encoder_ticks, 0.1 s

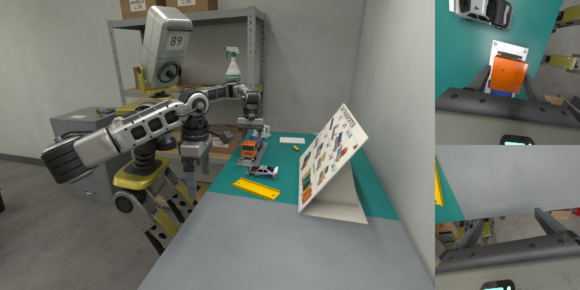R joints 147 86 -124 125 107 -106 40, 302 -354 969, 0 0 -100, 0 -100 0, 110. L joints 95 50 -91 118 -81 81 152, 378 139 882, -2 -18 -98, -99 10 0, 70. Torso joints 311. Base. Camera 494 -899 1294, -23 90 -37, 97 23 -4
3716,3024,641,3472,3260,837,2508,110,3128,2616,1011,3390,1127,2974,3777,70,311,0,0,2048

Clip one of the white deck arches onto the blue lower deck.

3716,3024,641,3472,3260,837,2509,110,3160,2631,1039,3387,1168,3011,3760,70,311,0,0,2048
